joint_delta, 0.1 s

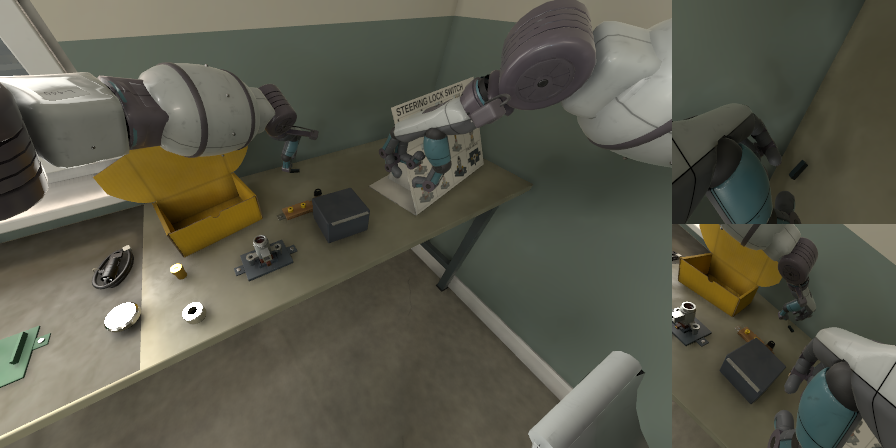R joints 142 93 -92 139 80 -68 35, 542 -348 202, 1 0 -100, 97 25 1, 13, tips 24 35 133, 26 82 135, 9 54 92. L joints 134 0 -112 64 70 -46 44, 942 -221 64, 16 12 -98, -85 53 -7, 22, tips 24 -29 133, 25 -88 135, 9 -54 93. Torso joints 283. Base. Camera 249 -37 484, 63 -32 -71, -46 -89 0

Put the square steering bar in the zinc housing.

R499500498500499502500500t500499500i500500500m500500500 L457479543410546537330501t500500500i500500500m500500500 T501 B500500500
